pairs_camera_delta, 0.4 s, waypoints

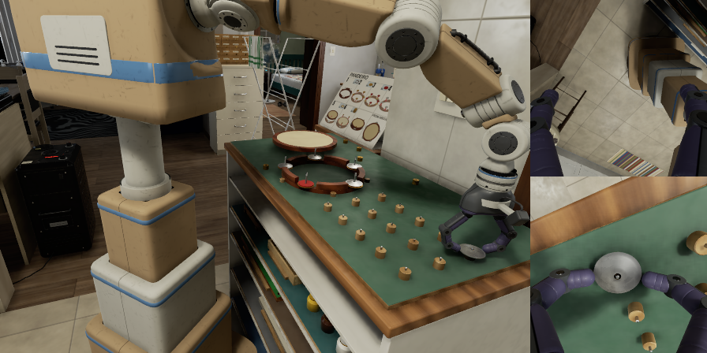R 413 152 648, -3 92 40, -100 -3 1, 45, tips 0 -31 130, 0 30 130. L -466 -443 1103, -3 92 40, 88 21 -42, 126, tips 0 75 146, 0 -74 147. Base. Camera 1290, 3 -92 -40

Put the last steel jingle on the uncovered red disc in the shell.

R: position x=+1 y=+1 z=-2 rotation rx=-0.5 ry=-0.6 rz=+0.0 grip=+1 thumb thumb_x=+0 thumb_y=+0 thumb_z=+0 index index_x=+0 index_y=+0 index_z=+0 | L: position x=+0 y=+0 z=+0 | base forward=+0 left=+0 turn_left=+0.0
